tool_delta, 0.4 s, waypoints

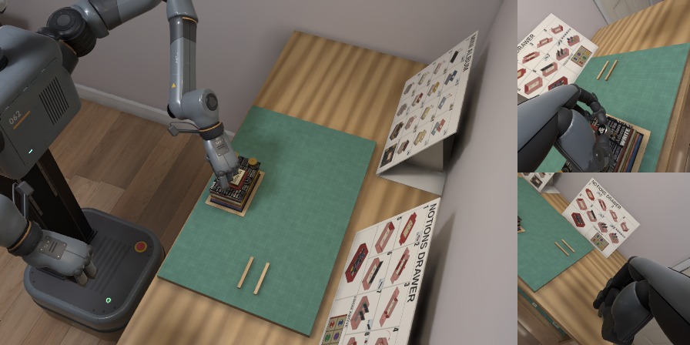R -345 918 428, 0 100 0, 98 0 -21, 0, tips 23 44 80, 23 47 124, 6 44 75, -13 41 66. L -97 1107 778, 0 100 1, -55 0 84, 5, tips 17 -31 107, 25 -60 109, 6 -45 63, -14 -43 56. Base. Camera 1205, 0 81 59, 100 0 0

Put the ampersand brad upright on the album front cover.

R500500500500500500501t500500500i500499500m500500500r500500500 L503501506504496496495t501494498i499505497m500500500r500500500 B500500500
